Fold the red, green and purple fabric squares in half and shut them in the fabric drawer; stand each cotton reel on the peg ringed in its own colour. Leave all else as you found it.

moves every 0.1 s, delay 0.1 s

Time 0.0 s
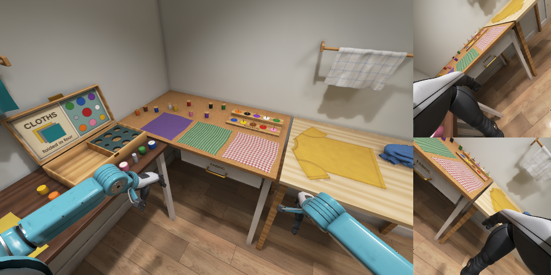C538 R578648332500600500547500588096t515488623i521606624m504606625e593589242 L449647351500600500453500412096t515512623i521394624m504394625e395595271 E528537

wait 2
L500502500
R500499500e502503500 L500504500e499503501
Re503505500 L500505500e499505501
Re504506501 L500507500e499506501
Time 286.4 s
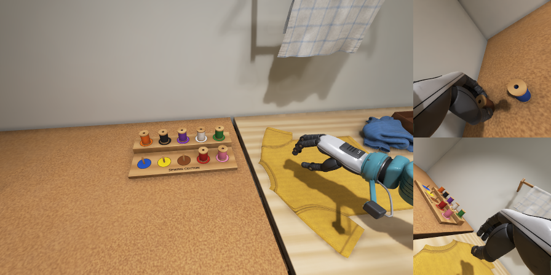C540 R565590334467581549454441567024t515527624i521566625m504566625e634542241 L298607293501600500570500429024t515472624i521434625m504434625e364541225 E500540

L500494500
L500487500
L500480499
L500474500
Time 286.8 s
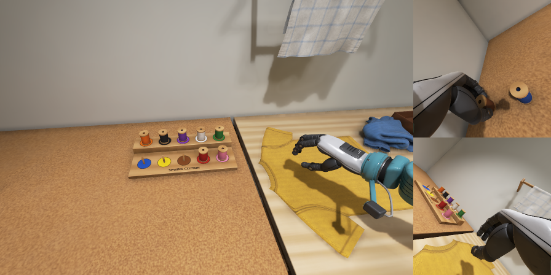C540 R565590334467581549454441567024t515527624i521566625m504566625e634542241 L298601292500600500570500429023t515472624i521434625m504434625e364540224 E500540

L502472501
L506473502
L520479508500503500500
L534486514500506500500e500498485
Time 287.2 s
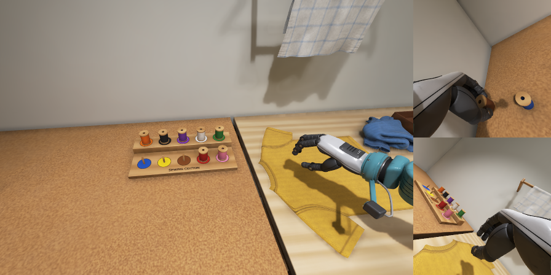C540 R565590334467581549454441567024t515527624i521566625m504566625e634542241 L302590294500600500569500428023t515472624i521434625m504434625e364538220 E500540

L543493518500507500500e501500486
L547496519500507500500
L548498519499508500500
L548498519500508499500
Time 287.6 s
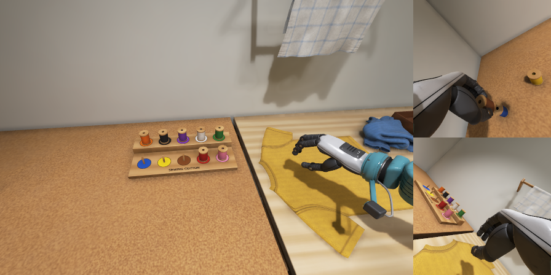C540 R565590334467581549454441567024t515527624i521566625m504566625e634542241 L322588302499600500561500421023t515472624i521434625m504434625e364538215 E500540

L548498520500508499500
L548498520500508499500
L548498520500507499500
L547497519500507500500
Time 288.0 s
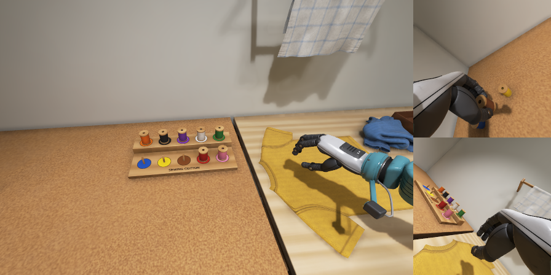C540 R565590334467581549454441567024t515527624i521566625m504566625e634542241 L342587310500600500552500414023t515472624i521434625m504434625e364537217 E500540

L547497519500508500500
L548497520500508499500
L548498519500507499500
L547498519500507500500t500489497
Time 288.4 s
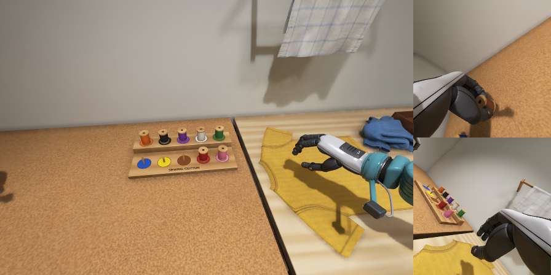C540 R565590334467581549454441567024t515527624i521566625m504566625e634542241 L363586319500600500542500409023t515472624i521434625m504434625e364539224 E500540

L547498519500508500500
L548498519500508499500
L548498518500507499500
L549498517500507500500e505503531
